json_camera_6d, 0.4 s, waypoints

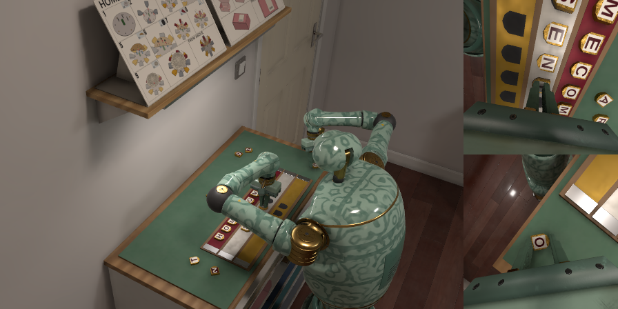R 370 40 2236, 7 92 38, -93 20 -30, 34. L 129 196 2009, -4 80 60, -87 -33 38, 8. Base. Camera 1407, 3 -79 -61
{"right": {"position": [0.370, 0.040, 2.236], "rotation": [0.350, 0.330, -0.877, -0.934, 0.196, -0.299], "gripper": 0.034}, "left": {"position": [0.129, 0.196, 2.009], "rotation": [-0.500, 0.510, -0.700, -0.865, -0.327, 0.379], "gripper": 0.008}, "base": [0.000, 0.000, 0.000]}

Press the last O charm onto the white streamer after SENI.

{"right": {"position": [0.328, 0.041, 2.184], "rotation": [0.689, 0.208, -0.694, -0.705, 0.412, -0.577], "gripper": 0.024}, "left": {"position": [0.062, 0.173, 1.983], "rotation": [-0.500, 0.512, -0.699, -0.865, -0.329, 0.379], "gripper": 0.046}, "base": [0.000, 0.000, 0.000]}
